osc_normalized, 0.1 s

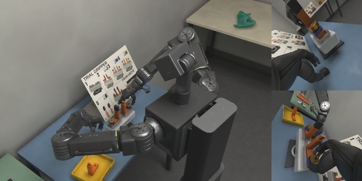R 438 -59 905, 0 0 -100, 49 87 0, 31, tips 13 18 104, 20 61 106, 5 61 105, -8 34 54, -18 33 49. L 480 139 813, 0 0 -100, -17 98 0, 27, tips 12 -20 104, 20 -59 106, 5 -59 105, -8 -34 55, -18 -33 50. Base. Camera -456 753 2035, 55 -53 -65, -70 -71 -1

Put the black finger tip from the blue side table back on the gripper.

[0.000, 0.000, 0.000, 0.000, 0.000, 0.000, 0.47, 0.000, 0.017, 0.000, 0.000, -0.019, 0.000, 0.000, -0.013, 0.003, 0.000, 0.000, 0.000, -0.001, 0.000, 0.009, 0.000, 0.000, 0.000, 0.000, 0.000, 0.000, 0.34, 0.000, 0.000, 0.000, 0.000, 0.000, 0.000, 0.000, 0.000, 0.000, 0.000, 0.000, 0.000, 0.000, 0.000, 0.000, 0.000, 0.000, 0.000]
